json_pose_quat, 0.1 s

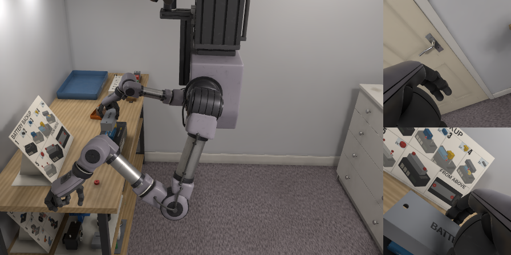R 481 -421 189, 0 0 -100, 100 -3 0, 52, tips 15 13 124, 24 81 126, 5 80 125, -12 42 56, -28 40 51. L 469 349 281, -1 0 -100, -96 -26 0, 60, tips 15 -9 124, 24 -84 125, 5 -84 125, -11 -40 66, -27 -37 59. Base. Camera 110 1257 1099, -3 -87 -50, -100 1 4
{"right": {"position": [0.481, -0.421, 0.189], "rotation": [0.000, -0.717, -0.697, -0.001], "gripper": 0.052, "thumb": [0.015, 0.013, 0.124], "index": [0.024, 0.081, 0.126], "middle": [0.005, 0.080, 0.125], "ring": [-0.012, 0.042, 0.056], "little": [-0.028, 0.040, 0.051]}, "left": {"position": [0.469, 0.349, 0.281], "rotation": [0.001, 0.795, -0.607, -0.003], "gripper": 0.060, "thumb": [0.015, -0.009, 0.124], "index": [0.024, -0.084, 0.125], "middle": [0.005, -0.084, 0.125], "ring": [-0.011, -0.040, 0.066], "little": [-0.027, -0.037, 0.059]}, "base": [0.000, 0.000, 0.000]}

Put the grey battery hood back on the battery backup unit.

{"right": {"position": [0.482, -0.421, 0.174], "rotation": [0.000, -0.714, -0.700, -0.001], "gripper": 0.038, "thumb": [0.017, 0.038, 0.119], "index": [0.023, 0.069, 0.124], "middle": [0.005, 0.066, 0.121], "ring": [-0.012, 0.043, 0.056], "little": [-0.028, 0.041, 0.051]}}
